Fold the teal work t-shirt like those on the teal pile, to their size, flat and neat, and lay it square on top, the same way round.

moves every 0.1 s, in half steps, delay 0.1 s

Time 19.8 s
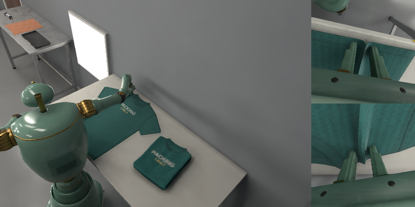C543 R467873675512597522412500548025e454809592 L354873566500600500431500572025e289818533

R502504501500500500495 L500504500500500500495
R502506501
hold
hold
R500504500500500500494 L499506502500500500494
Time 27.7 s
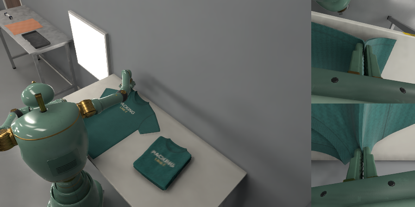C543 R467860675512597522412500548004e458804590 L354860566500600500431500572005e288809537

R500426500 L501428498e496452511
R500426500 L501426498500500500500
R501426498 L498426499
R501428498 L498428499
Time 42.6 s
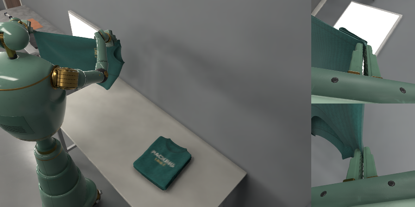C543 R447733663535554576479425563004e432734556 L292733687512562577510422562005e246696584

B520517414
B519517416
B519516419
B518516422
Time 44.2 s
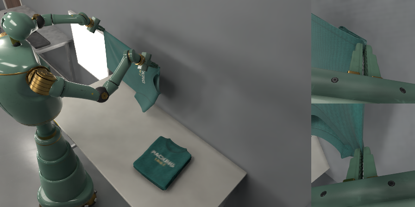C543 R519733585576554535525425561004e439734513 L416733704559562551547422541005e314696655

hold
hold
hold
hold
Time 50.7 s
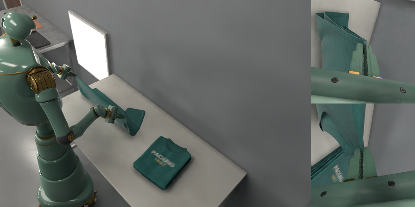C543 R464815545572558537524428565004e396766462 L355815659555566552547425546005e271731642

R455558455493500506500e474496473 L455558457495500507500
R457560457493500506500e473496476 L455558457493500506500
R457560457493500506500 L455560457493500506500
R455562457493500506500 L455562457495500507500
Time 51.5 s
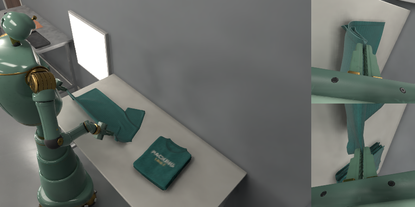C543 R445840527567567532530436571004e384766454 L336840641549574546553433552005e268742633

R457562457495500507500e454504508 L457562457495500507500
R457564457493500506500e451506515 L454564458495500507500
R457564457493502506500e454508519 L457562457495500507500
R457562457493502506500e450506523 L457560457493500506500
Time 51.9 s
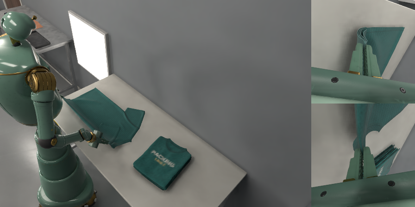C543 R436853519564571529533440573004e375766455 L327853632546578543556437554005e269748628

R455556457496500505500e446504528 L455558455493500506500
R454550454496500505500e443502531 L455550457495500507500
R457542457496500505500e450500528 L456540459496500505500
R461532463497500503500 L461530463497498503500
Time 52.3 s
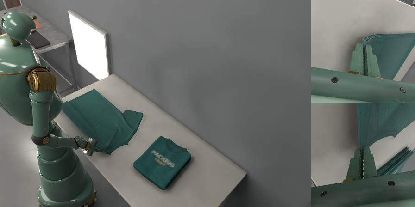C543 R427864510562574527535444575004e364767461 L318865623543581540558441556005e270754621

R470522471497500503500 L470522471
R480514479 L478514479499500504500
R489506489 L489506489
R495502496
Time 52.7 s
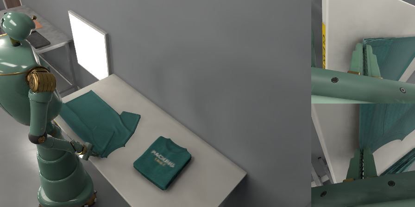C543 R422869504560576526536446576004e359767463 L313869617541582539559443557005e270757616

hold
hold
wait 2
R502500501 L499500502
L501502503
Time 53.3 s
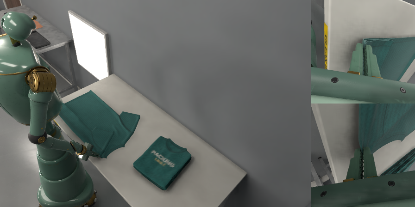C543 R421869504560576526536446576004e359767463 L312869617541582539559443558005e270757616

hold
L500500500
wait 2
R500498500500500500509 L500498500500500500509
R500496500500500500518 L500496500500500500517
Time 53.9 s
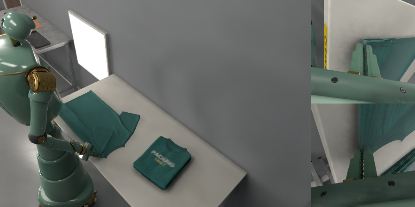C543 R422869504560576526536446576004e359767463 L312869618541582539559443558005e270757616

R500496500 L500494500
R498494499 L498492499
R491488496 L493486495
R482478491500500500506 L487478489501500498506
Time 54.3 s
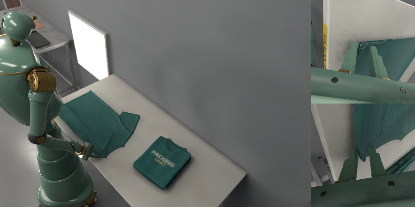C543 R421868504560576526536446576022e359767463 L312868618541582539559443558022e269756616

R477460489 L483462483
R477442489500500500505 L483446483500500500505
R485428494 L489432489
R498422499 L499428497
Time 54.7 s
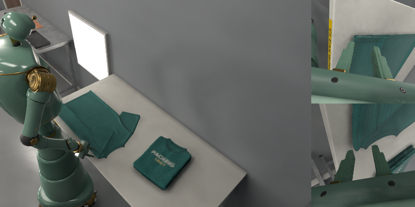C543 R417858502560576525536446576033e353762456 L309859614541583539559444558033e263752619

R507436509496502509500 L505440504493500506500
R511454521494502521504e559490452 L508458507489500513504e499462540
R518470541494502528500e578508477 L519474518485500518500
R527476558493500529500 L532482528482500519500
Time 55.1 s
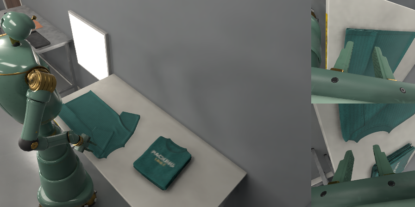C543 R418846504553582523542452577037e357757444 L309848615536587535562450561037e259743626

R536480568492500527500 L544484536479500520500
R539482571493500523500 L550486543482500519500
R539486575495502519500 L554490549485500518500
R540490574495502517500e549534568 L556492550485500516503
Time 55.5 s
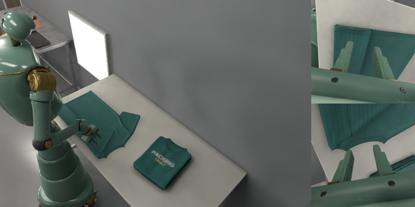C543 R425843518538591518550464579037e371763449 L319845623523595523568467566037e265738634

R540492574496500516500e550530571 L556492550486500514500
R540492574497500514503e548524575 L557494548487500512500
R540492574497502514500 L557496548489500511500
R540494574497502514500 L556496550489500511500
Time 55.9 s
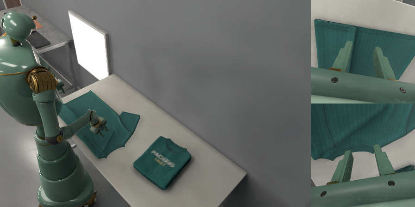C543 R433841534528595515554472580040e380769464 L331844633515598514570480568040e275736640

R541496572497502514500 L557496548489500511500
R541496572498500512500 L557496548489500511500
R540496574498500512500 L556498550492500510500
R539496571498500510500 L556498550492500510500
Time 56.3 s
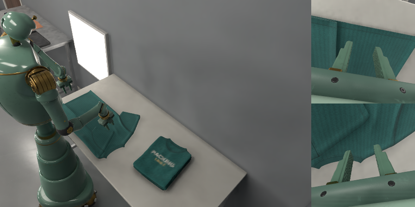C543 R441841549519597513556479580040e389772482 L342843644507600506572490569040e287736644

R536496568498502510500 L551498546493500508500e565500504
R534498561497502507500 L547496540493500508500
R528498550498500506500 L537498532493500506500
R519498535499500504500 L528498522
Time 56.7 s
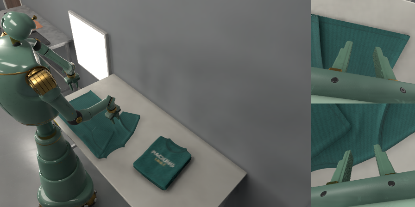C543 R449841563512599510558484580040e399768500 L353843653501600501572498569040e300736645

R509496516501500503500 L513498511499500502500
L503498503
hold
hold
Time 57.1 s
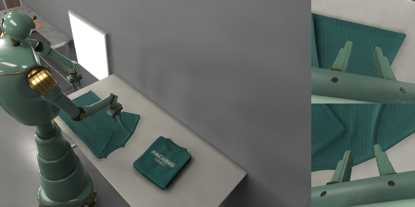C543 R451841566511599510558485580040e403766505 L356843655500600500572500569040e305737644

R500500500
hold
Re504508495 Le496502505
Re502516494 L500498500e493504508
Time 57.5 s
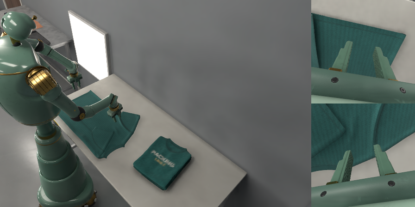C543 R451841566511599511558485580040e403766505 L356843655500600500572500569040e305737644

R500498500e498522495 Le490508509
Re495526496 Le489508511
Re495532496 Le487510512
Re495536496 Le484512513
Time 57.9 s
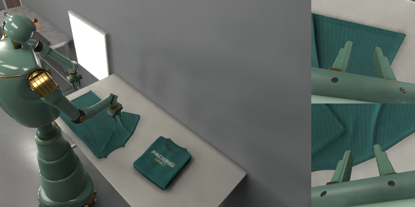C543 R451840566511599511558485580040e402770504 L356843656500600500572500569040e303738645

Re494540498 Le484514513
Re494542500 Le483514515
Re493544502 L500498500e483516515
R500498500e492546503 Le483518515
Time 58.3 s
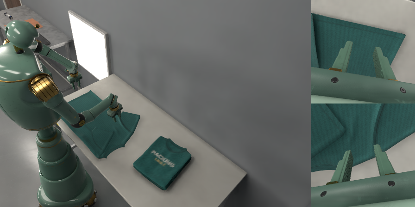C543 R451840566511599511558485580040e401778503 L356843655500600500572500569040e300741648

Re492546505 Le482520512
Re493546508 Le484520513
Re495544509 Le485520511
R498500499e494544510 L500500500500500500500e485520511
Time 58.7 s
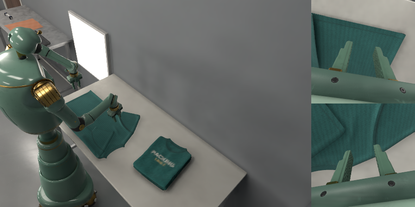C543 R451840566511599511558485580040e400788504 L356843655500600500572500569040e297745651

Re493544512 Le486520509
Re494544515 Le486520509
Re493542517 Le487522510
Re493540519 Le488522508
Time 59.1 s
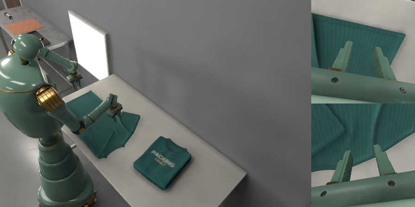C543 R451840566511599511558485580040e398797506 L356843656500600500572500569040e294750653

R500502500e495536519 Le489520506
Re495530517 Le492516505
Re496524516 Le494512504
Re498518512 Le495510502
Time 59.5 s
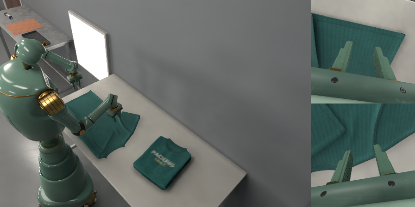C543 R451841566511599511558485580040e397805510 L356843656500600500572500569040e291754655

L498502499
Re498508506 Le497506501
hold
hold
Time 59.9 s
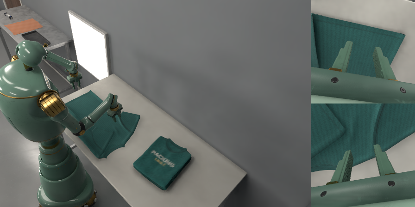C543 R451841566511599511558485580040e396807512 L356843656500600500572500569040e291755655

hold
hold
R499502497
R500502496 L503500497 B500500501
R502500490500502500500 L510500497500502500500 B500500504
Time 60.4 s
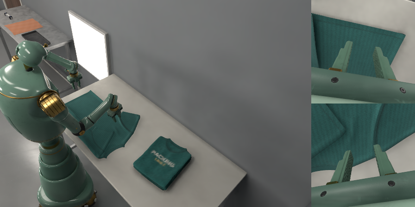C543 R451841566511599511558485580040e396808512 L356843656500600500572500569040e291756655

R503498486500504500500 L514500497500504500500 B500500508
R505500483500504500500 L519500496500504500500 B500500511
R507500477500506500500 L523500496500506500500 B500500513
R509500471500506500500 L528500494500506500500 B500500516
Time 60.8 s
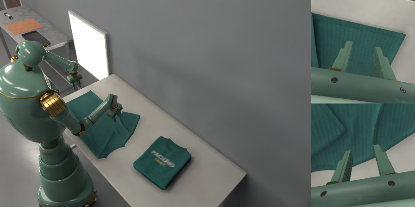C543 R451841566511599511558485580040e396808512 L356843655500600500572500569040e291756655

R508500469500508500500 L533498493500508500500 B500500518
R509500465500508500500 L537498493500508500500 B500500520
R510500463500510500500 L538500491501508498500 B500500522
R511500461498510499500 L540500490501508498500 B500500523
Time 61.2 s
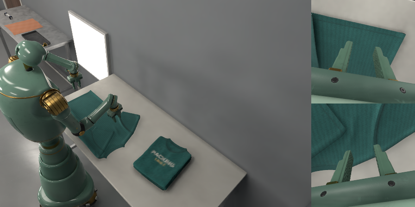C543 R451841565511599511559485580040e395809513 L356843655500600500572500569040e290758653

R511500461498510499500e498506482 L542500491500510500500 B500500524
R511500461500508500500e499506480 L542498493500510500500 B500500524
R511500461500508500500e496504481 L540498490500510500500 B500500524
R511500461500510500500e496504483 L540498492502510501500 B500500523
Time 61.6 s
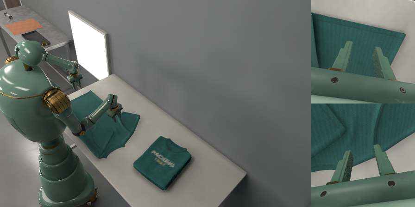C543 R451841566511599511558485580040e396811513 L356843655500600500572500569040e290759650

R510500463500510500500e495504485 L538500491502508501500 B500500522
R509500465499508502500e494504487 L535500492500508500500 B500500520
R508498469500506500500 L533498493501508498500 B500500518
R508500473500506500500 L528500494501506498500 B500500516
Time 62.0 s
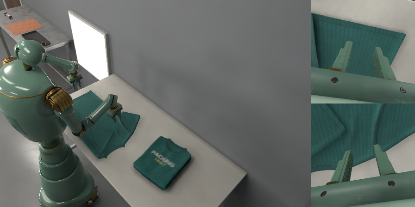C543 R451841566511599511559485580040e396811514 L356843655500600500572500569040e289761647

R506500479500506500500 L522500493500504500500 B500500513
R505500483 L517500496500504500500 B500500510
R502500488498502499500 L514498497 B500500508
R501500492498502499500
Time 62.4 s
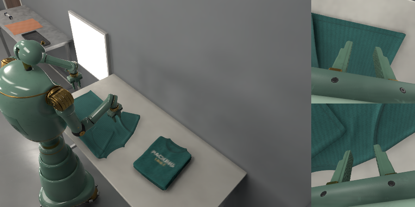C543 R451841566511599511558485580040e395812514 L356843655500600500572500569040e289761645

hold
hold
hold
R510496513 L507496505
R522492526499500502500 L513492511
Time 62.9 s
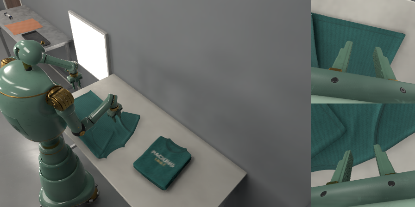C543 R451841565511599510559485580040e395812514 L356843655501600500572499569040e289761645

R535490542497502503500 L521486519
R542488551496502505500 L525484525
R547486557496502505500e555472556 L526484527
R548484558497502503500e560466549 L527484525
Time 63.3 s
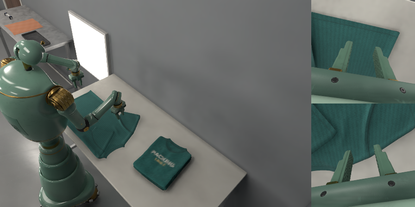C543 R457839573509599508560488579040e402809523 L360841659500600500572500569040e293761645

R549484556497502503500e559462547 L527484524
R547484555499502504500e559458547 L527482524500500500500
R547484555499502504500e560454545 L527482525
R548484558497502503497e562446544 L526482527500500500497
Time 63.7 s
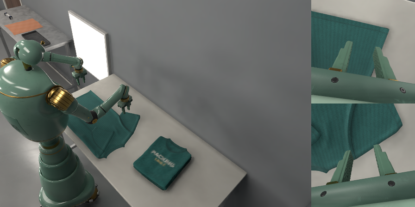C543 R467836585505600505561493579040e414801534 L365837664500600500572500569040e299760645

R548484558497502503500 L527484525
R548484558499502504500 L527484525
R547484557499502504500 L527482525
R545486554499502504500 L525484525
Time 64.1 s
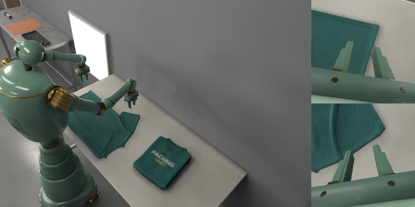C543 R477834597502600502562497578037e427788544 L371834670500600500572500569037e307759644

R538488547 L521486519
R530488533500500500500 L514490514
R517492517500500500500 L508494507
hold
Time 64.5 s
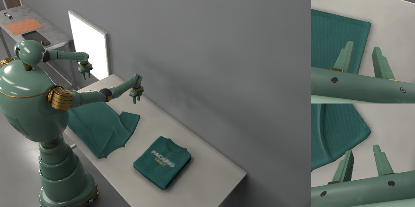C543 R485832607500600500563500578037e437766553 L376831674500600500572500569037e313758642

hold
hold
hold
hold
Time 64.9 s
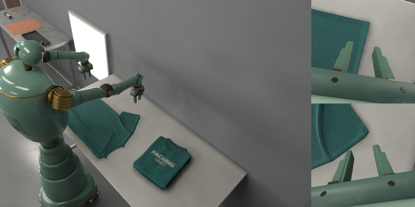C543 R486831607500600500563500578037e438761555 L376831675500600500572500569037e314758642

R497498501
hold
hold
hold
R500502500 L498502499
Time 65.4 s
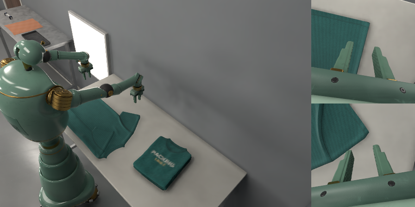C543 R486831608500600500563500578037e438761555 L376831675500600500572500569037e314758642

R500512500e499514502 L500512500499500502500e501522496
R500526500e496544499 L500526500e501546498
R498544499e496568500 L500542500e496564500
R500552500e497564503 L499550502e496568500
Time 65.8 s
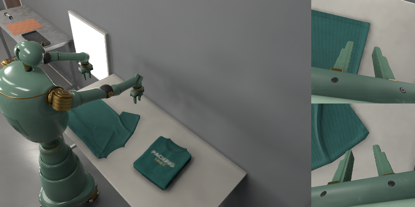C543 R486834608500600500563500577037e438765555 L376834675500600500572501569037e314762641

R500554500e497560503 L498556499e498566499
R500548500e497560503 L500548500e497558503
R499544497e494566504 L501542498e496554505
R501538498e492564503 L500536500e493550506
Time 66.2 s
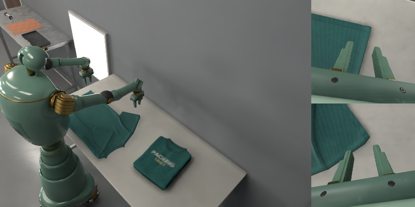C543 R485845608500600500563500578037e437778555 L376845675500600499572501569037e314775641

R498538499e493560506 L498538499e493550506
R498538499e493556506 L498540499e495550507
R498536499e493556508 L500538500e495548507
R500538500e493556508 L500538500e495548507
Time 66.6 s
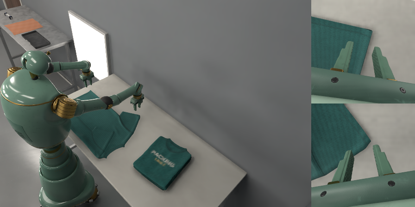C543 R486853608500600500563500578037e436791556 L376853675500600500572500569037e312786642

R500538500e492556510 L500536500e495550509
R500538500e489558513 L500536500e493552508
R499534497e485558518 L498534499e492552510
R498524499e481554521 L499526497e491546512
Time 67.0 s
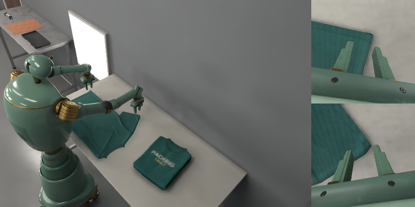C543 R486861608500600500563500577037e434803558 L376861675500600500572500569037e311796644

Re485530518 Le493528506
L500500500
hold
hold
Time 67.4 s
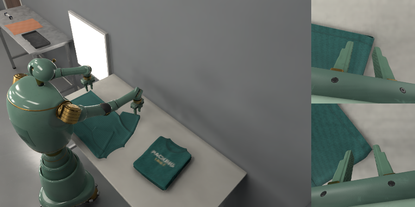C543 R486864608500600500563500577037e430810561 L376864675500600500572500569037e310802645

hold
R499508497 L500508500
R500514494500500500497 L501514498501500498497
R502524490 L501524498
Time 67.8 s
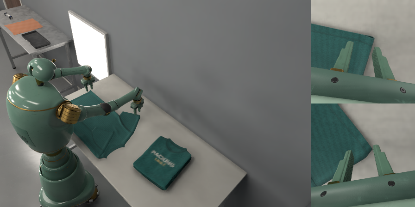C543 R486865608500600500563500577037e431810561 L376865675500600500572501569037e311803645

R502530488 L503530499
R502530490 L503528499
R503520493 L501520498
hold
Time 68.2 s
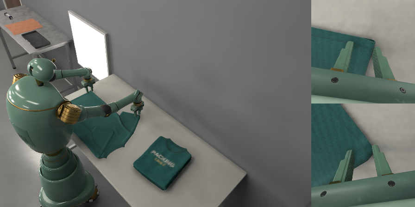C543 R486870606500600500563500577034e431812559 L377870675500600500572500569034e312805644

R499502497 L498504499
hold
L500500500
hold
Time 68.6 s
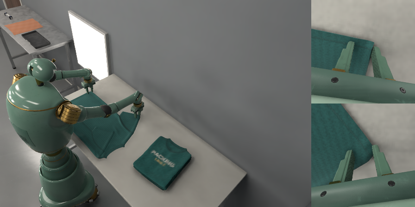C543 R486872605500600500563500577034e431812558 L377872675500600500572500569034e312805643

hold
hold
hold
L499498497
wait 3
R500502500 L498502499
R500504500 L498504499
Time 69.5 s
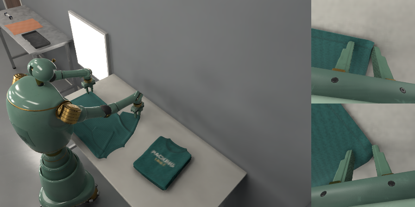C543 R486872605500600500563500577034e431812558 L377872675500600500572500569034e312805643

R500508500 L500508500
R498508499500500500497 L500508500500498500497
R498506499 L501506498500498500509
R500500500 L500500500500500500500
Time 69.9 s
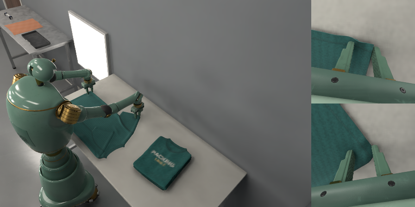C543 R486873605500600500563500577031e432812558 L376873675500600500572500570031e312806643

R500498500
hold
R498500499
R498500499500500500503
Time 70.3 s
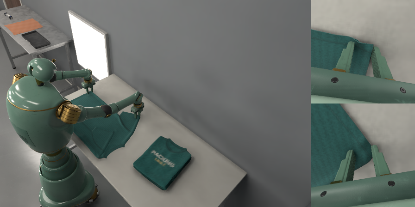C543 R486873605500600500563500577031e432812558 L376873675500600500572500570033e312806643

hold
R500500500500500500497
hold
R500502500
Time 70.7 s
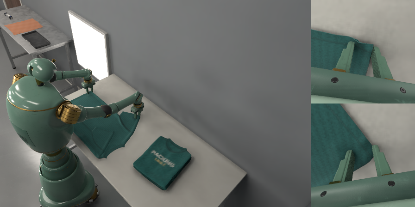C543 R486873605500600500563500577031e432812558 L376873675500600500572500570033e312806643

L501502498
R498502499 L501504498
R498504499
R500504500500500500503
R498504499500500500497 L498504499500500500496
L499504497
